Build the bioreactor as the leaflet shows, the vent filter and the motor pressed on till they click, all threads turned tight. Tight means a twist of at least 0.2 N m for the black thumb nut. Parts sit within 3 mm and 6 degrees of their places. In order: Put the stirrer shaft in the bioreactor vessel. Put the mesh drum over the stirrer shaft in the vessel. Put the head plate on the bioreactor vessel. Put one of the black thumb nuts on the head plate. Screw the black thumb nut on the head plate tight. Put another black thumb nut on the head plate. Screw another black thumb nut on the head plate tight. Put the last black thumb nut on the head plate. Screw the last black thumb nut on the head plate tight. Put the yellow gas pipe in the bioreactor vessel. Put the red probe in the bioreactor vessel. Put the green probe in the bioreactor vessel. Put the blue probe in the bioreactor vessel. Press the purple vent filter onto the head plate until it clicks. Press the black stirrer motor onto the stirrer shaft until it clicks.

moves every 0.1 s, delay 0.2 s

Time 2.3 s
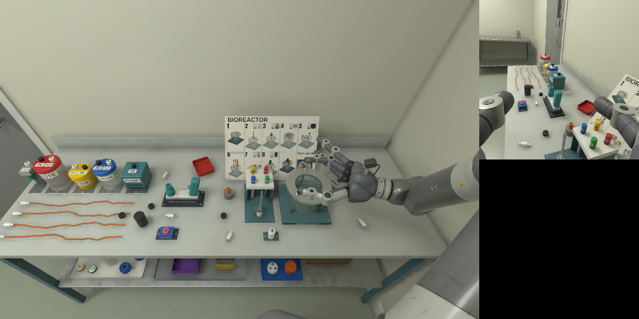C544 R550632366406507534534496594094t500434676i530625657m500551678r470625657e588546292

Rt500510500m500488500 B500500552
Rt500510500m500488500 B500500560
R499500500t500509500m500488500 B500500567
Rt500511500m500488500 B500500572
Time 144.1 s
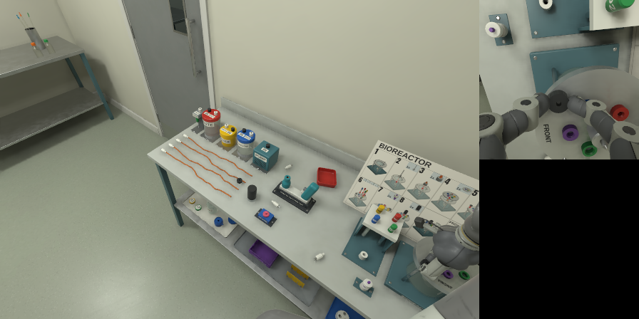C544 R637678319507600505583492555019t500477675i530626655m500519677r470626656e580536275

hold
Rt500519492m500470486
Rt500509496m500485494
R499498502t500499500m500499500
R499497502499499501500t500499500m500501500
R499496502498497504500t500498500m500503500
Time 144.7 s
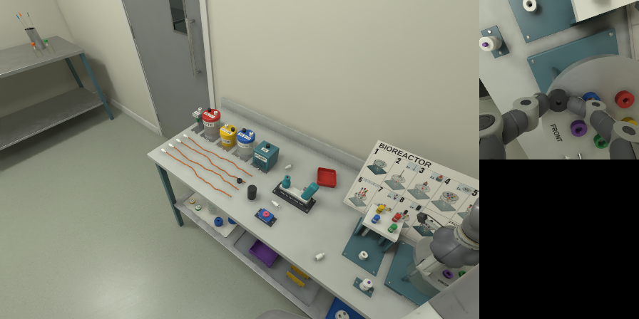C544 R637678319507600504587492549019t500477675i530626655m500519677r470626656e580536276

R500496501498496504500t500497500m500503500
R500497500500496500500t500495500i500499500m500506500
R499499500502497497500i500499501r500499501
R499503499502497497500t500498500
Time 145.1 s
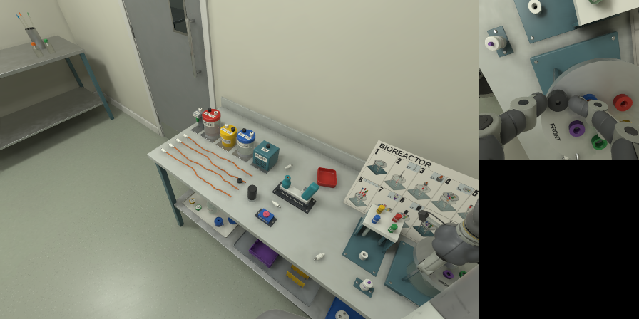C544 R637677319503600502585496552025t500474676i530626655m500522678r470626656e581536276

R500504499501497498500
Ri500499501
R499500500
hold
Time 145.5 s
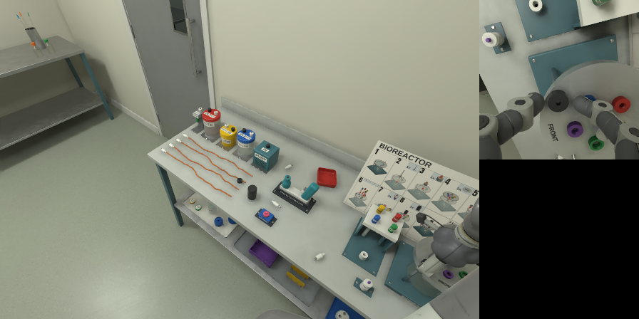C544 R637677319507600505582491556033t500470676i530626656m500527678r470625656e579535275

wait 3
R500501500
hold
hold
R500502500t500504500m500496500
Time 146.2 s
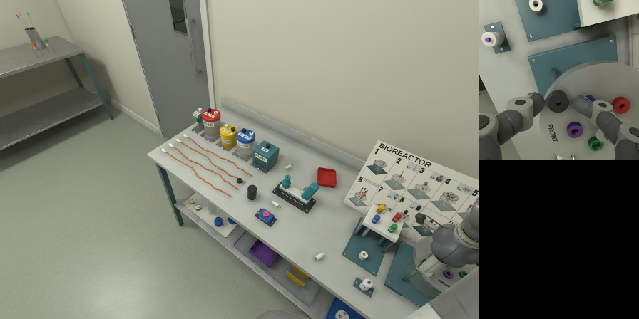C544 R637677319507600505582491556033t500470676i530625657m500527678r470625657e580535275

hold
R501502500t500504500m500496500
Rt500504500m500496500
Rt500504500m500496500
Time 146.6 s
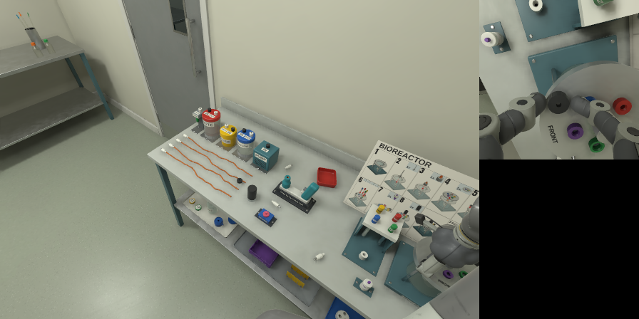C544 R637678319507600504582491556027t500473676i530625657m500524678r470625657e580536275

Rt500503499m500496499r500499501
Rt500516494i500497503m500477490r500495505
Rt500528487i500493506m500460477r500493506
Rt500532484i500502498m500455472r500503498
R500499500m500456473
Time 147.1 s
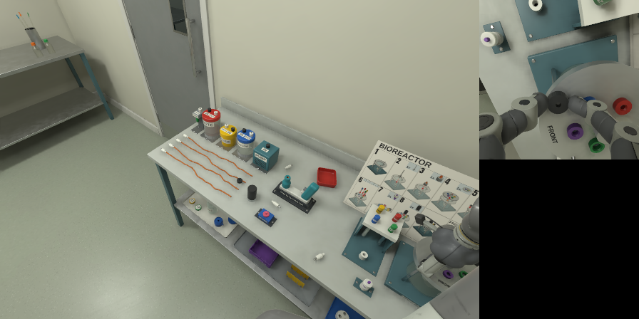C544 R637678319507600504582492556021t500476675i530625657m500520677r470624658e580536275

hold
Rt500530485
hold
hold
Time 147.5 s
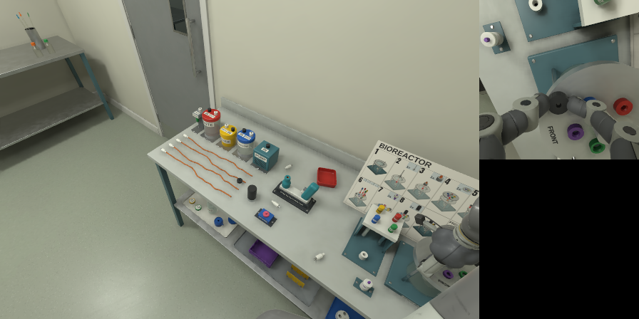C544 R637678319507600504582492556018t500477675i530626656m500519677r470625656e580536275

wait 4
R500499500500513500500e499499500
R500499500500525500500
R500499500500518500500
hold
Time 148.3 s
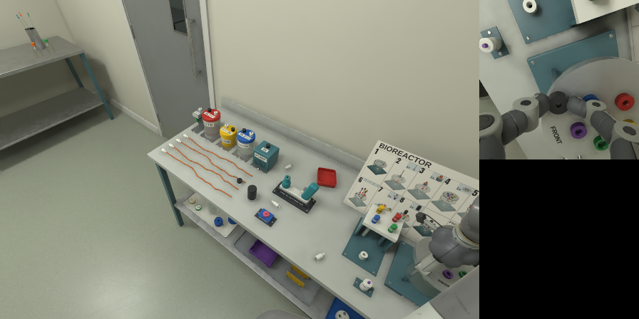C544 R637678319508600503589492544018t500477674i530626655m500519676r470626655e580536276

hold
hold
hold
R500498500500514500500
R500498500500526500500
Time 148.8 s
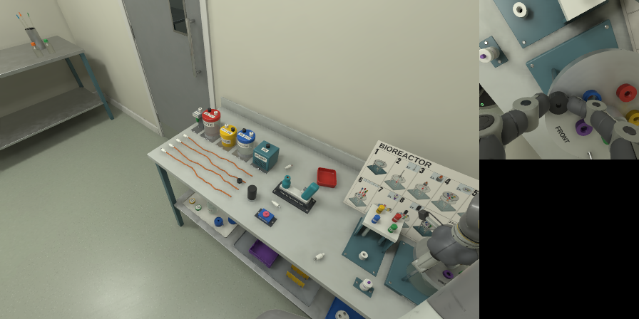C544 R637678319508600503593492536018t500478674i530626655m500519676r470626655e580536277

R500499501500519499500
hold
hold
hold
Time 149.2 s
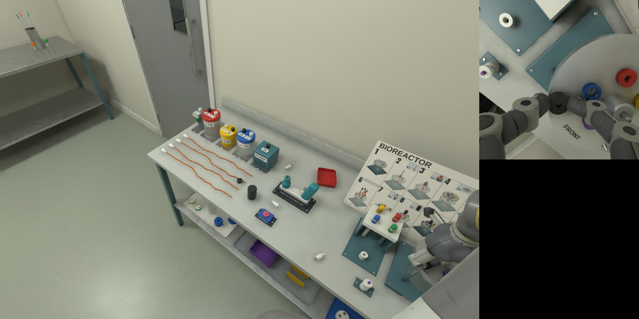C544 R637678319509600501599491512018t500477674i530626655m500519677r470626655e578536279

R501499500500515500500
R501499500500526500500
R501499500500519500500
hold
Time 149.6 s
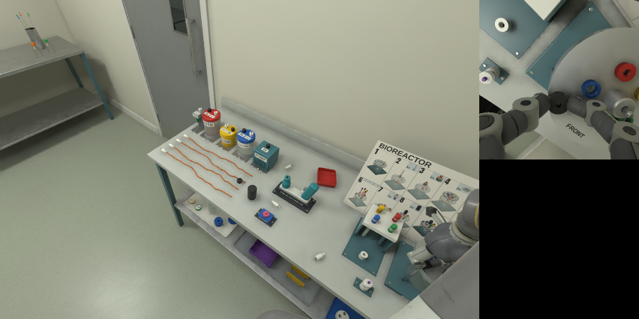C544 R637678319509600499600491498018t500477674i530626655m500519677r470626655e578536280

hold
R500498500t500523490m500465482
Rt500508497m500487495
R501497500t500499500m500501500
R501495500t500498500m500502500
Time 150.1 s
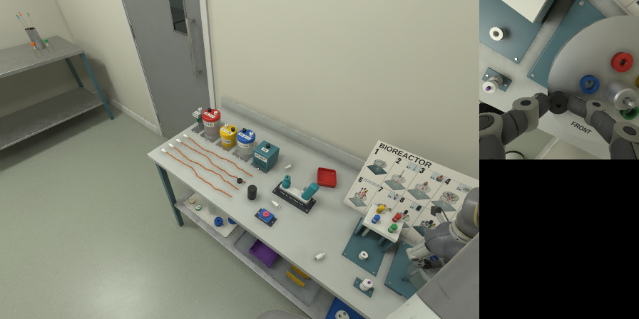C544 R637678319508600498599491488019t500477674i530626655m500519677r470626655e577536281

R500488500t500498500m500503500
R499481501t500498500
R494482504500498500500m500503500
R487486509500495500500t500498500i500499501m500504500r500499501
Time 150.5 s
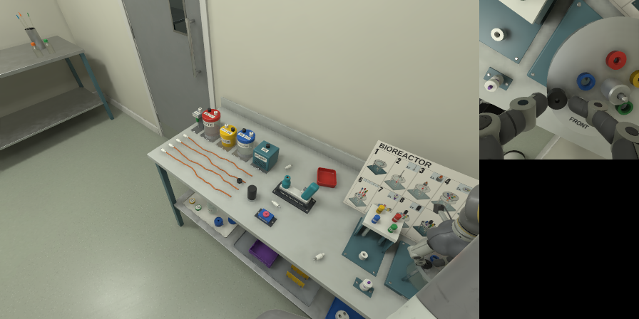C544 R637674319509600499599491487024t500474675i530626655m500522677r470626655e575535280

R475490519500491501500m500504501
R465493528500486501500t500498501
R458497533500482501500i500499501m500502501r500499501
R454500537500480501500
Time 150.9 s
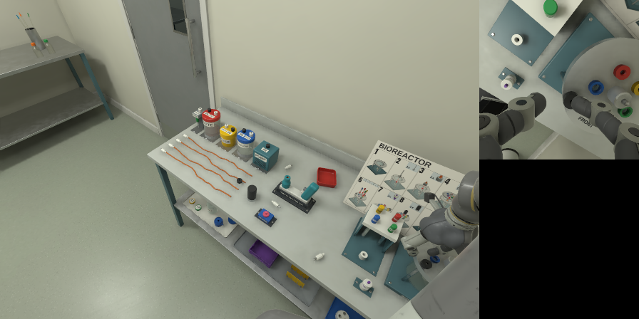C544 R629669326508600500600492498030t500472675i530626656m500526678r470625656e570533277

R452502538500478501500t500499500
R452503538500476501500
R452504538500475501500
R452504537500474501500
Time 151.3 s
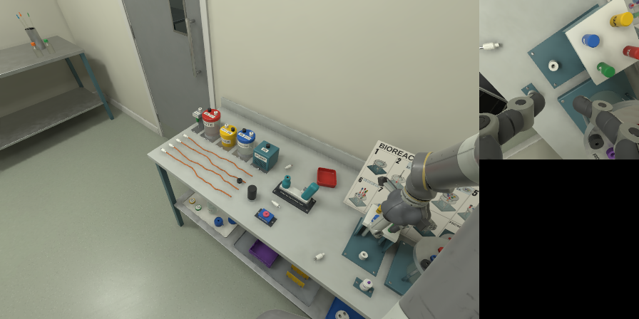C544 R609669342507600502595492530033t500471676i530625657m500527678r470625657e564532280

R453505537499473501500
R453506538499472502500
R453507538500471502500
R453507538500471501500e502511523
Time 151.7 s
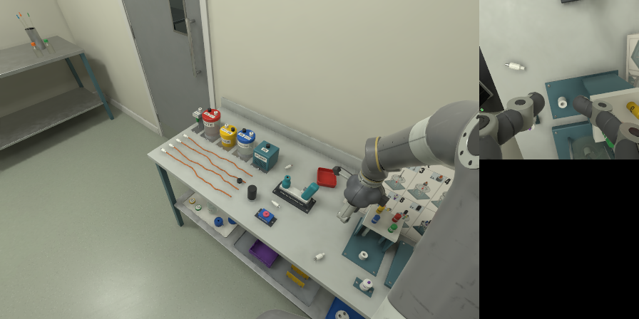C544 R587671359505600503575494566033t500470676i530625657m500527678r470625657e562534287

R452508538500470501500
R453509538500470501500
R453510538500471501500
R453510537500471501500
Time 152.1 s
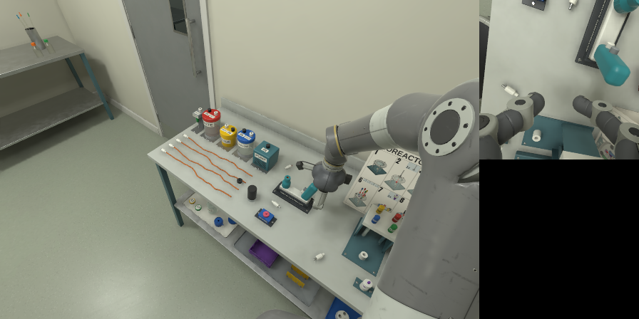C544 R566674376502600503537496593033t500470676i530625657m500527678r470625657e562539298

R453511537499471500500
R454511538500472500500
R453512538500472501500
R454513537500473500500
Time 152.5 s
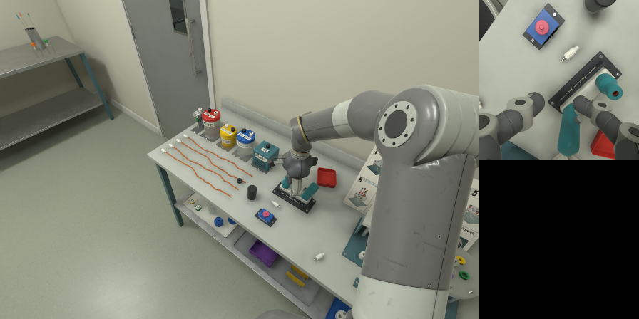C544 R544679393500600502493498600033t500470676i530625657m500527678r470625657e559549312

R454515537500474500500
R453517537500475500500
R454519536500476500500
R456521535501478500500
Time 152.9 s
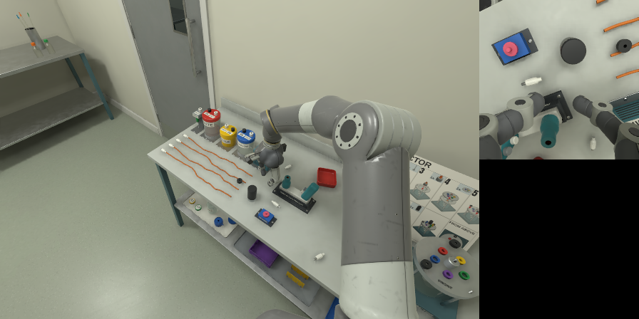C544 R524685410500600500452500588033t500470676i530625657m500527678r470625657e553564327

R459524533501481500500
R463527530501483500500
R474528521501487500500
R486525512501491500500
